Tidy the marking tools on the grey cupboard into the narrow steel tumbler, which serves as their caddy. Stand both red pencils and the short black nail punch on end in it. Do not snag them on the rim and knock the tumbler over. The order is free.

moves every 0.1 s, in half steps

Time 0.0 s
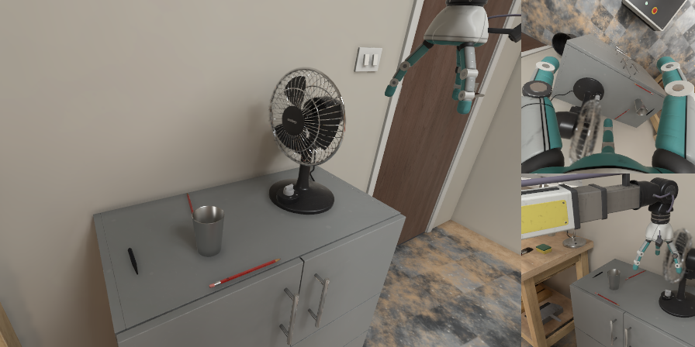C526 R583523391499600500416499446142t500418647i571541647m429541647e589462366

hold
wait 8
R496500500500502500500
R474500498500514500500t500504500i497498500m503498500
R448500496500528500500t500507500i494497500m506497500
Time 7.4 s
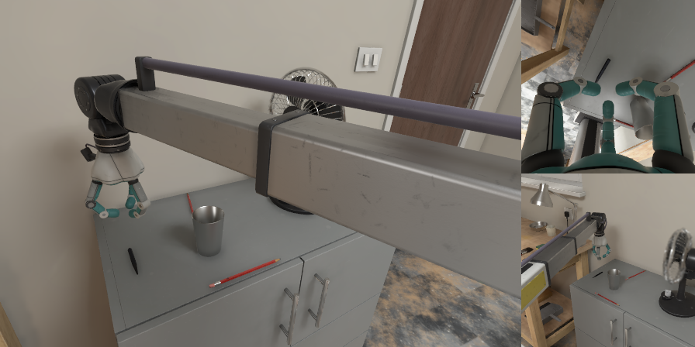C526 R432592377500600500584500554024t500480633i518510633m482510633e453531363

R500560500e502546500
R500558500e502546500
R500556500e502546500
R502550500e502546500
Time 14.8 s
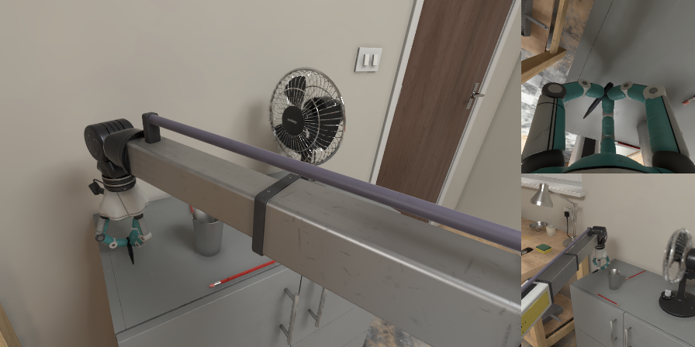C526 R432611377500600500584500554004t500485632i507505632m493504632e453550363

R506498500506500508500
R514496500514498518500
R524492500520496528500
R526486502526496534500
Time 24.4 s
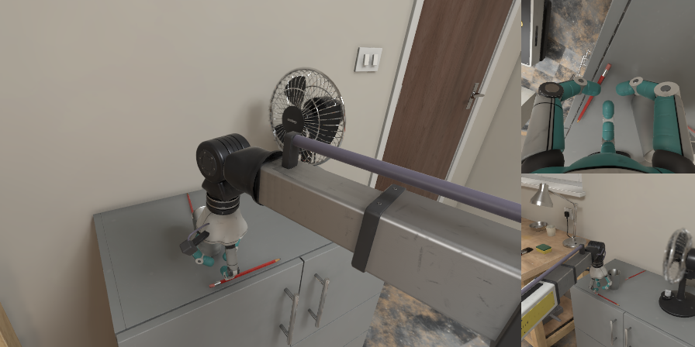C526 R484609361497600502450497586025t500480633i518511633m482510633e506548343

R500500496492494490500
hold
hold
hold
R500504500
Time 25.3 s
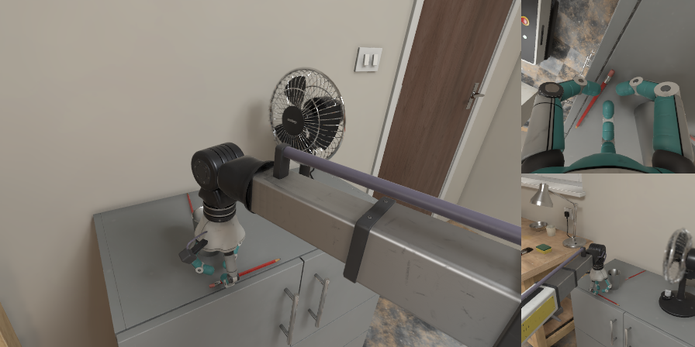C526 R484615361500600500448500586025t500480633i518511633m482510633e503554344

R500534500e502534500
R500516502e502516500
hold
R500502502t500499501
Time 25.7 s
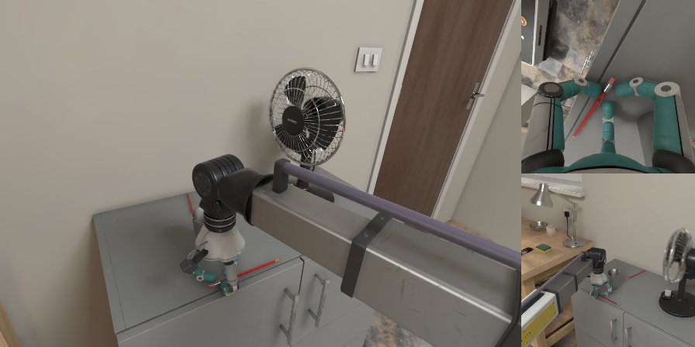C526 R484619360500600500448500586024t500480632i517510632m483510632e503558344

Rt500499501m499500501
hold
Rt500500501i500499501m500499501
Rt500504501i497498501m503498501
hold
Ri497498501m503498501
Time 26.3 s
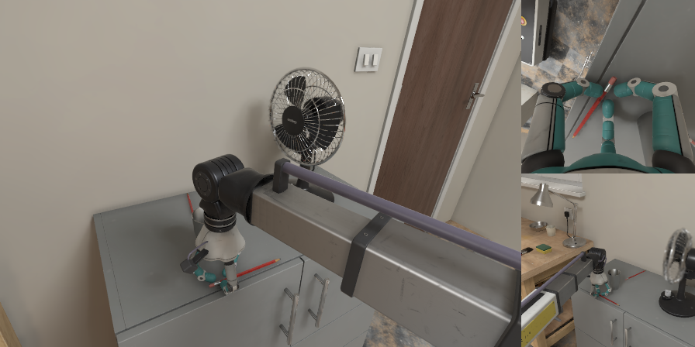C526 R484619361500600500448500586018t500484632i515509632m485509632e503558344

Rt500503501i497498501m503498501
Rt500503501i497498501m503498501
Rt500503501i497498501m503498501
Rt500503501i497498501m503498501
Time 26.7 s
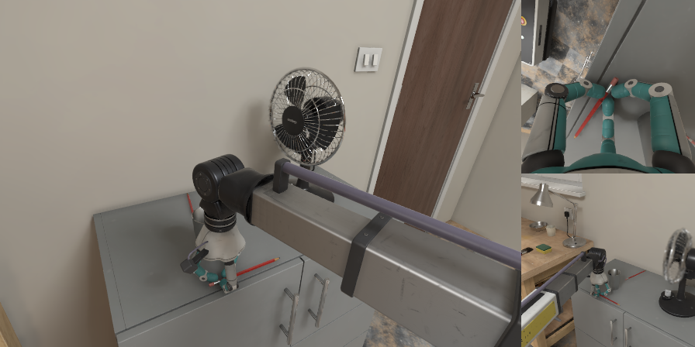C526 R484619361500600500448500586011t500487632i512507632m488507632e503558344

Rt500498501i497498501m503498501
Ri496498501m504498501
Rm504498501
Ri496498501m504498501
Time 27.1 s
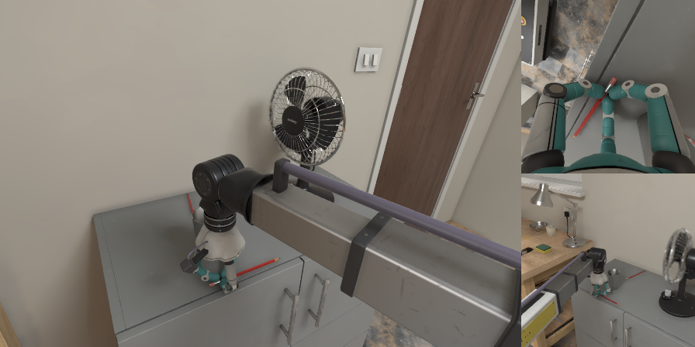C526 R484619361500600500448500586006t500486632i509505632m492505632e503558344

Rm503498501
Ri497498501m503498501
Ri496498501m503497501
hold
Rt500501500i498499499m502499499
Rt500503499i496498497m504498497
hold
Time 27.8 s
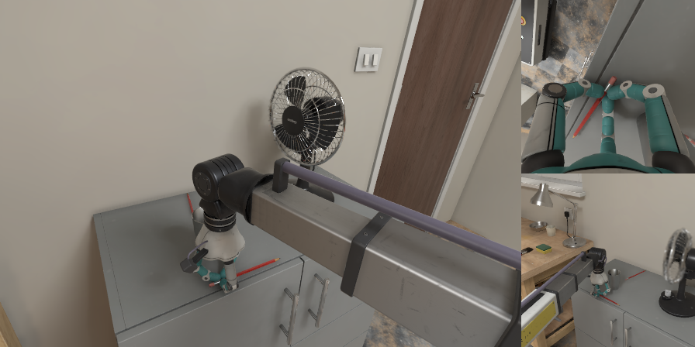C526 R484619361500600500448500586004t500485632i507504632m493504632e503558344

Rt500503499
hold
hold
R500496500
R500484500e502482498
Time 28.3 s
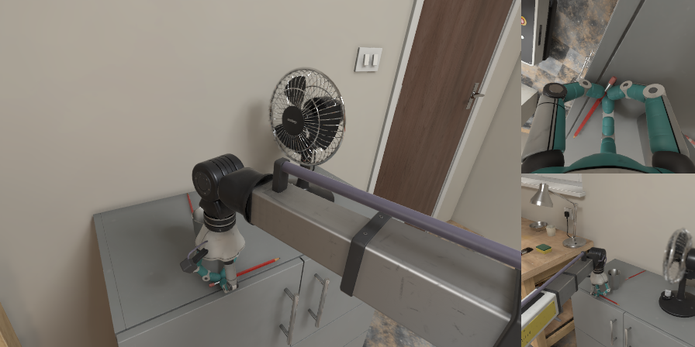C526 R484619361500600500448500586004t500486632i507504632m493504632e503558344

R500466500e502468498
R500450498e502456498
R500446500e502452500
R500450500e502454500
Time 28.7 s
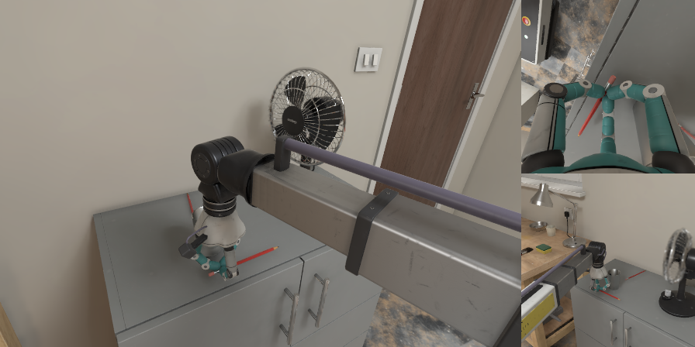C526 R484610361500600500448500586003t500486632i507503632m493504632e503550344

R500460500e502460500
R500478500e502478500
hold
hold
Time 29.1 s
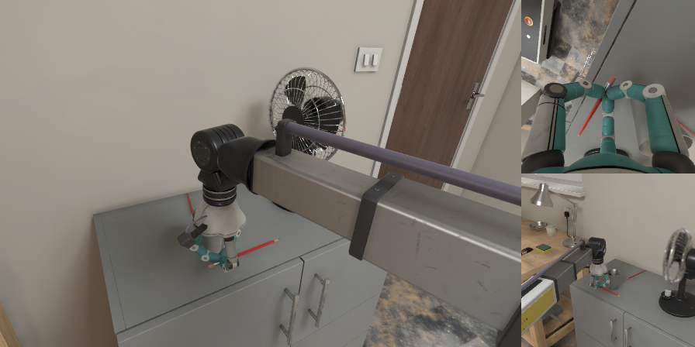C526 R484606361500600500448500586003t500486632i507503632m493504632e503544344

R500502500506504508500
R502498498514508518500
R504492496522514526500
R504486498526520532500
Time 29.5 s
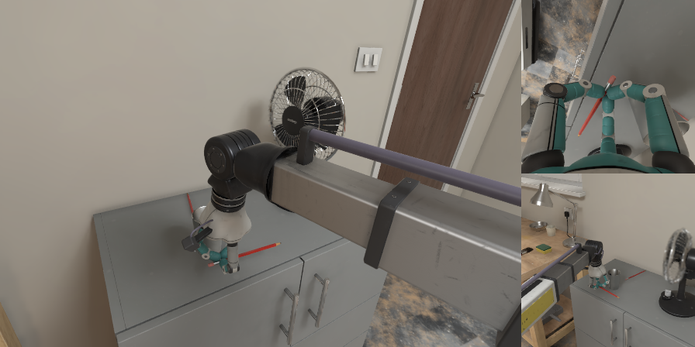C526 R484605361489599509454487588003t500486632i507503632m493504632e510544339

R504478498526522538500
R504468500526524542500
R502458502526524546500
R500450502524526548500
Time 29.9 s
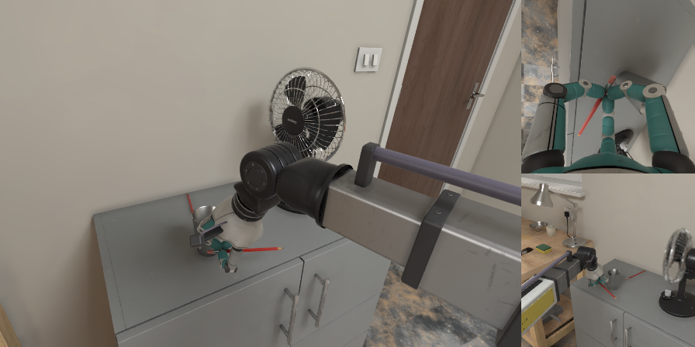C526 R484597362461586533481458589003t500486632i507503632m493504632e525544326

R502442504522526550500
R500436508518526550500
R500430512516526554500
R496422516514526556500
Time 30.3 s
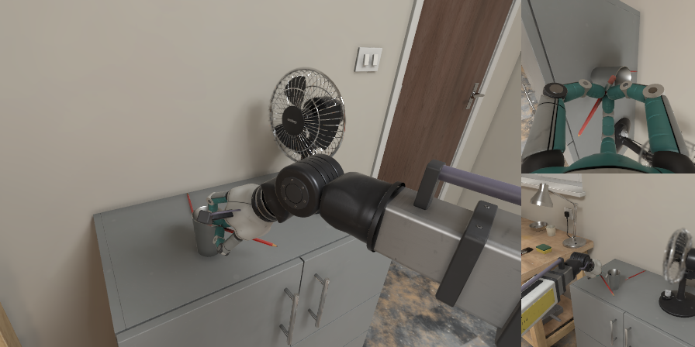C526 R483583364441563551517447583003t500486632i507503632m493504632e537544317

R496416522508526560500
R492410530504526564500
R490408546496528572500
R484410560486528576500
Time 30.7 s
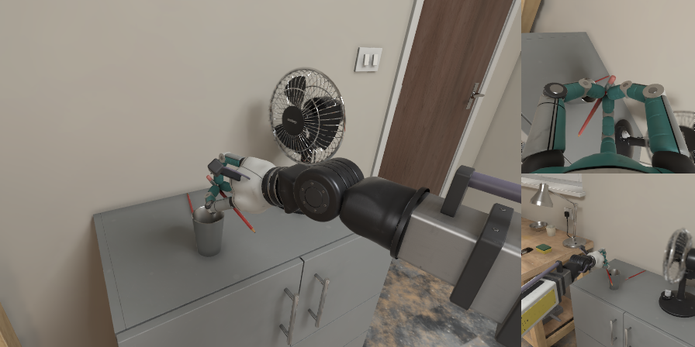C526 R481564372430532564555466576003t500486632i507503632m493504632e543545314

R480426576476526572500
R478448584472524564500
R480470576474518548500
R484488554480510532500
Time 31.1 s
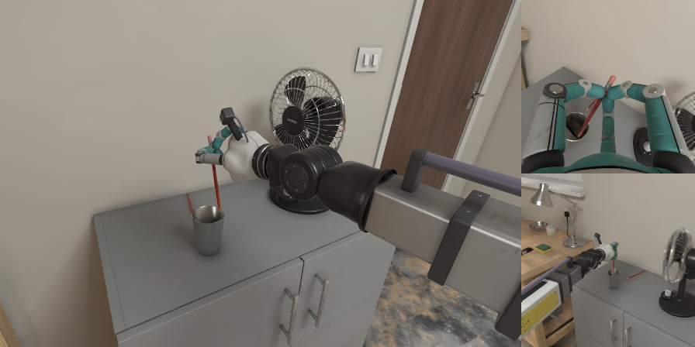C526 R477555388431516570572507569003t500486632i507503632m493504632e538544325

R494494528488506516500
R500498510
R500500502
hold
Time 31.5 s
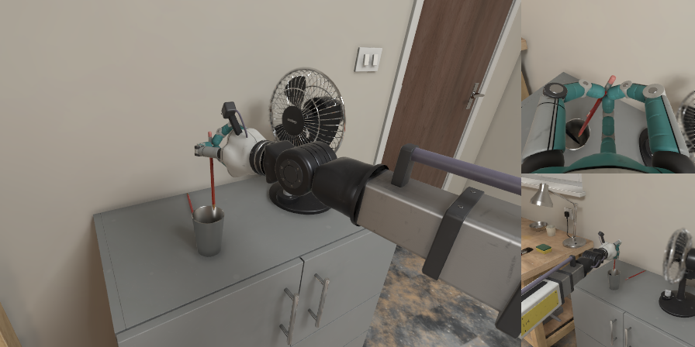C526 R476554390431516571573513568003t500486632i507503632m493504632e536544328

hold
hold
R500504500
R500514500e502514500
R500530500e502528500
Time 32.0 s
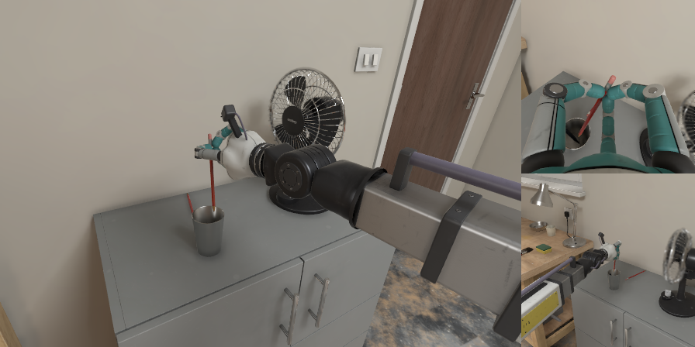C526 R476556390431516571573513568003t500486632i507503632m493504632e536546328

R500544500e500540500
R500556500e500546502
R500560500e500546502
R500556500e500546502
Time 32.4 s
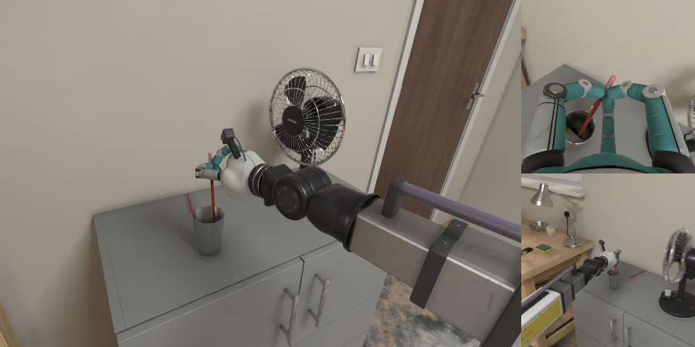C526 R476566390431517571573513568003t500486632i507503632m493504632e536555328

R502552500e500546502
R502552500e500546500
R500552500e500546502
R500548500e500546500
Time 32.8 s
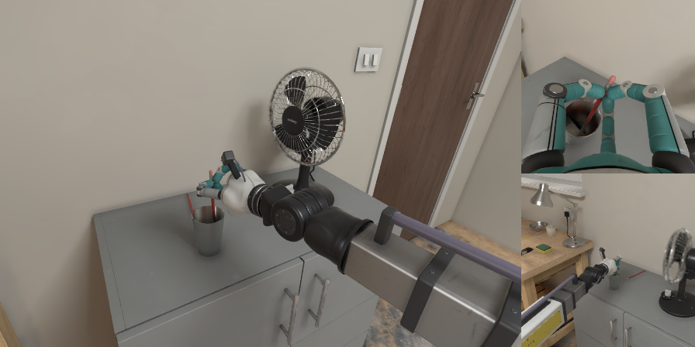C526 R476577390431518571573513567003t500486632i507503632m493504632e536565328

R500540500e500546500
R500524500e502530500
hold
hold
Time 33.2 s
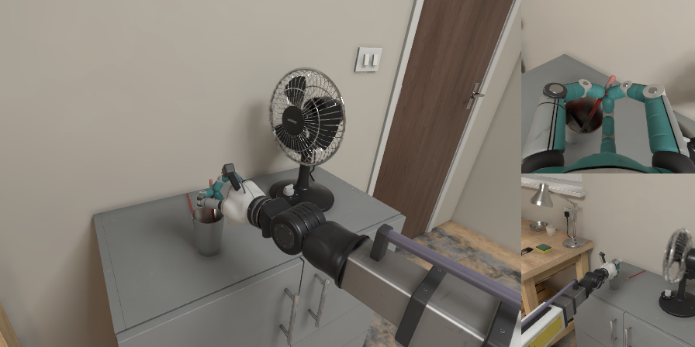C526 R476581390431516571573513568003t500486632i507503632m493504632e536572328

hold
Rm504497497
hold
Rm503498498
Rt500501500i501501499m499500499
Rt500499500i505504500m494503500
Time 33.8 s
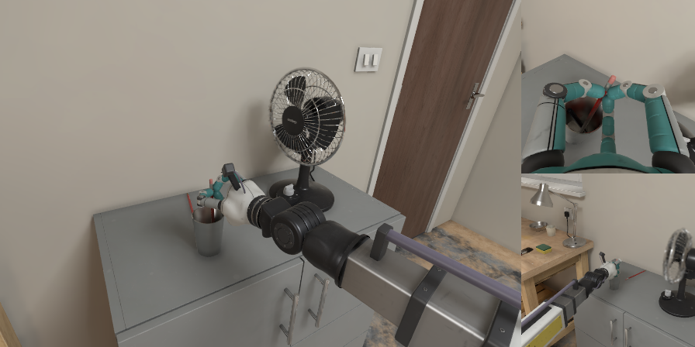C526 R476581390431516571573513568004t500486632i507504632m493504632e536571328

Rt500498501i507504501m493504501
Ri507504501m493504501
Ri504502501m496502501
hold
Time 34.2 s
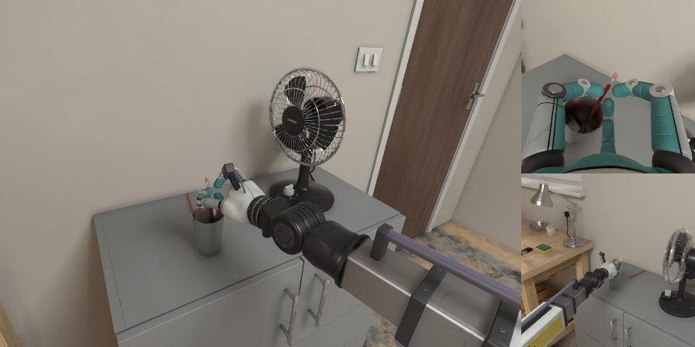C526 R476581390431516571573513568016t500484633i514508633m486508633e536571328

hold
hold
hold
R500496500
R500484500e500484500
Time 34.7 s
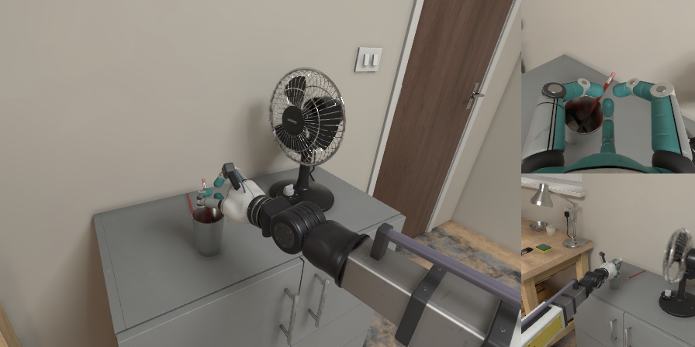C526 R476581390431516571573513568016t500484633i514508633m486508633e536571328

R500468500e500468500
R500454500e500458500
R500444500e502454500
R500442500e502454500
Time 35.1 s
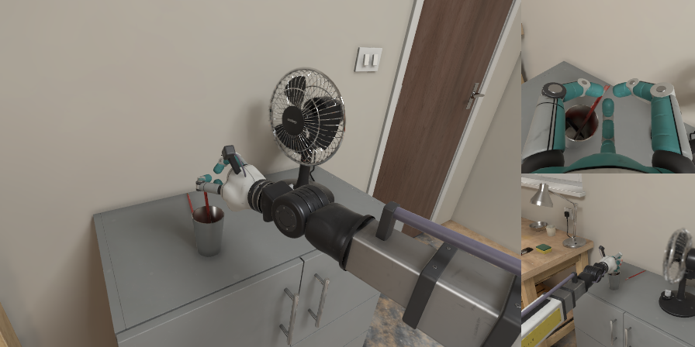C526 R476571390431515571572513568016t500484633i514508633m486508633e536563328

R500446500e502454500
R500448500e500454500
R500450500e500454500
R500454500e500454500
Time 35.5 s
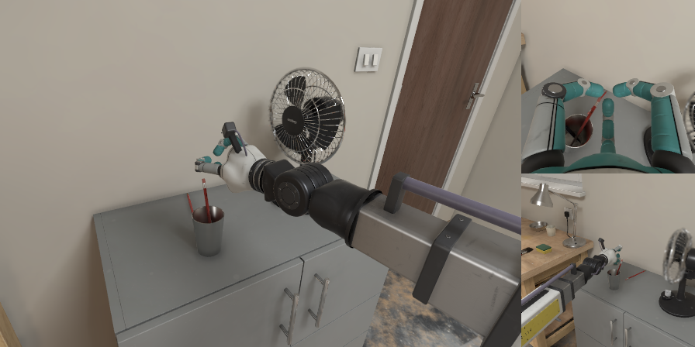C526 R476561390431514571572513568016t500484633i514508633m486508633e536553328

R500464500e500456502
R500480500e500474502
hold
hold
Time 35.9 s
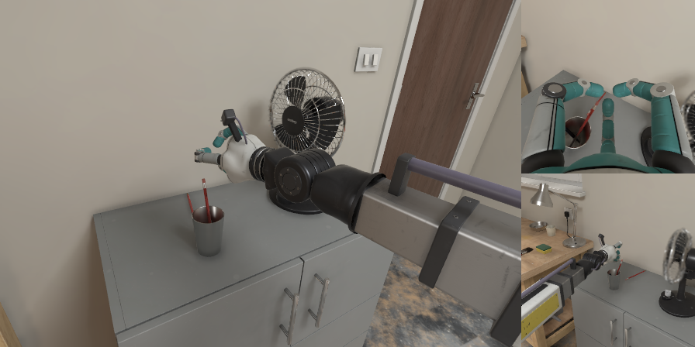C526 R476557390431516571573513568016t500484633i514508633m486508633e536547328

hold
hold
R508520510492502494500t500498500i502501500m498501500
R514540518484502486500t500495500i504502500m496502500
R522562530478504478500t500496500
